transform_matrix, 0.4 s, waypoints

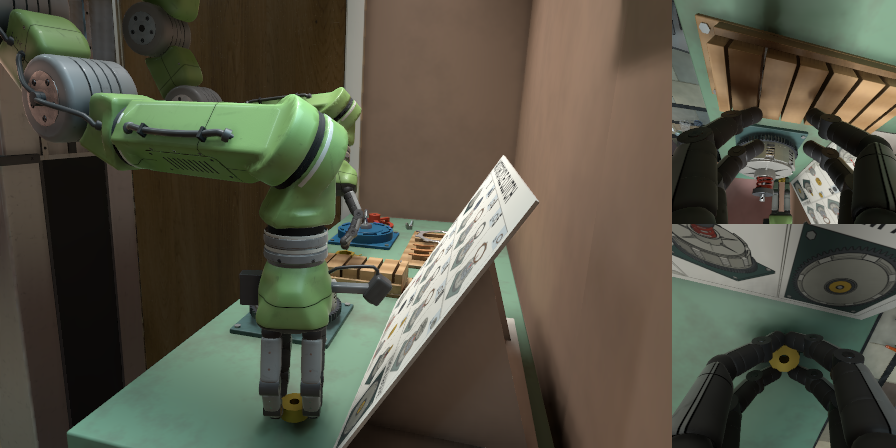R 531 -252 22, 0 0 -100, 35 -94 1, 0, tips 19 -6 146, 18 8 146, -18 11 146, -18 -11 145. L 400 132 82, 14 -42 -90, 95 32 0, 41, tips 19 28 147, 18 -29 146, -18 -28 146, -18 28 146. Base. Camera 727 -634 306, -37 90 -23, 92 39 2
right matrix: 0.935 0.354 0.005 0.531 0.354 -0.935 -0.004 -0.252 0.003 0.006 -1.000 0.022; gripper: 0.000; thumb: 0.019 -0.006 0.146; index: 0.018 0.008 0.146; middle: -0.018 0.011 0.146; ring: -0.018 -0.011 0.145
left matrix: -0.289 0.947 0.137 0.400 0.850 0.320 -0.417 0.132 -0.439 -0.004 -0.898 0.082; gripper: 0.041; thumb: 0.019 0.028 0.147; index: 0.018 -0.029 0.146; middle: -0.018 -0.028 0.146; ring: -0.018 0.028 0.146
base: 0.000 0.000 0.000

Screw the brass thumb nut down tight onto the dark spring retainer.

right matrix: 0.899 0.437 0.000 0.474 0.437 -0.899 -0.006 -0.143 -0.002 0.006 -1.000 0.095; thumb: 0.019 0.002 0.143; index: 0.018 -0.002 0.141; middle: -0.018 0.000 0.142; ring: -0.018 0.000 0.141
left matrix: -0.289 0.947 0.138 0.400 0.850 0.320 -0.418 0.132 -0.440 -0.004 -0.898 0.082; thumb: 0.019 0.029 0.147; index: 0.018 -0.028 0.146; middle: -0.018 -0.029 0.147; ring: -0.018 0.028 0.147
